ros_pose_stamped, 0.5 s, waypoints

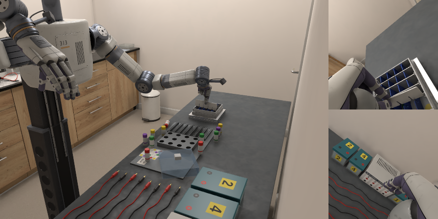R 444 -375 422, 0 0 -100, 100 0 0, 96, tips 15 -12 123, 21 106 124, 4 106 125, -13 107 122, -28 104 102. L 559 507 106, -7 11 -99, 14 -98 -12, 0, tips 15 -40 124, 17 -52 126, 7 -45 63, -10 -43 56, -22 -42 50. Base. Camera 985 -832 632, -42 82 -38, 89 45 -1
right_pose: {position: {x: 0.4439, y: -0.3754, z: 0.4224}, orientation: {x: -0.707, y: -0.707, z: 0.000, w: 0.000}}
right_gripper: {position: 0.0960}
right_thumb: {thumb_x: 0.0150, thumb_y: -0.0120, thumb_z: 0.1231}
right_index: {index_x: 0.0211, index_y: 0.1056, index_z: 0.1242}
right_middle: {middle_x: 0.0040, middle_y: 0.1063, middle_z: 0.1253}
right_ring: {ring_x: -0.0125, ring_y: 0.1067, ring_z: 0.1216}
right_little: {little_x: -0.0281, little_y: 0.1044, little_z: 0.1022}
left_pose: {position: {x: 0.5594, y: 0.5067, z: 0.1060}, orientation: {x: -0.995, y: -0.071, z: 0.033, w: 0.058}}
left_gripper: {position: 0.0000}
left_thumb: {thumb_x: 0.0152, thumb_y: -0.0403, thumb_z: 0.1245}
left_index: {index_x: 0.0172, index_y: -0.0520, index_z: 0.1258}
left_middle: {middle_x: 0.0067, middle_y: -0.0449, middle_z: 0.0629}
left_ring: {ring_x: -0.0098, ring_y: -0.0429, ring_z: 0.0556}
left_little: {little_x: -0.0218, little_y: -0.0421, little_z: 0.0505}
base: {forward: 0.0000, left: 0.0000, turn_left: 0.000}

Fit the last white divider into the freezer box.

left_pose: {position: {x: 0.5598, y: 0.5062, z: 0.0962}, orientation: {x: -0.996, y: -0.074, z: -0.001, w: 0.052}}
left_thumb: {thumb_x: 0.0170, thumb_y: -0.0499, thumb_z: 0.1214}
left_index: {index_x: 0.0183, index_y: -0.0433, index_z: 0.1223}
left_middle: {middle_x: 0.0068, middle_y: -0.0444, middle_z: 0.0632}
left_ring: {ring_x: -0.0099, ring_y: -0.0431, ring_z: 0.0554}
left_little: {little_x: -0.0214, little_y: -0.0421, little_z: 0.0504}
